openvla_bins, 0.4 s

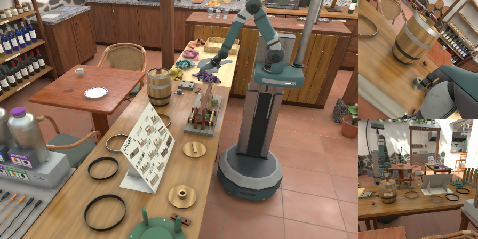R 188 -294 1938, 0 82 57, -95 -17 25, 47, tips 23 5 125, 15 90 126, 6 43 74. Base. Camera 1049, 0 -82 -57

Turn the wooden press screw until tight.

126 127 129 128 128 128 113 126 128 127 128 128 128 128 128 128 128 128 128
